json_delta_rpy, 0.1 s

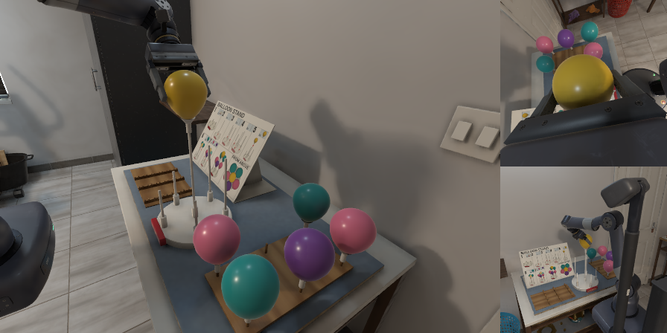R 511 21 1237, 7 -66 -75, -100 -9 -1, 98. Base. Camera 321 -549 1340, 50 74 -45, 84 -54 5

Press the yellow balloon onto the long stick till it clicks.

{"arm": {"rotation": {"roll": -0.2, "pitch": 0.1, "yaw": 0.0}, "grip": 1.00}}
